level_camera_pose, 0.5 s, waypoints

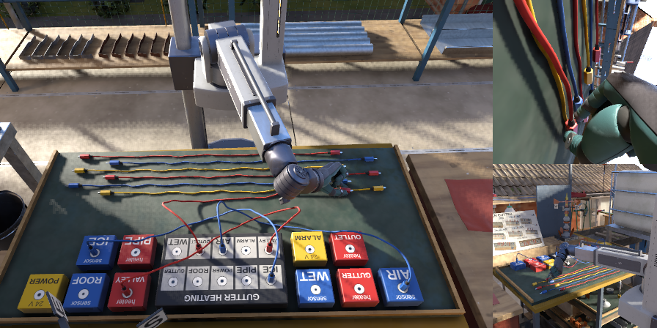R 277 818 585, 77 61 -19, 22 3 98, 0, tips 14 42 120, 16 63 122, 7 32 71, -8 29 64, -17 31 56. Base. Camera 849, 0 77 64, 100 0 0
R569705396577561481522503598000t500500500i500500500m500500500r500500500l500500500 B500500500

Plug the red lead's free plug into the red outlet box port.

R569701396577561481522504598000t506529482i507463483r500500498l501500501
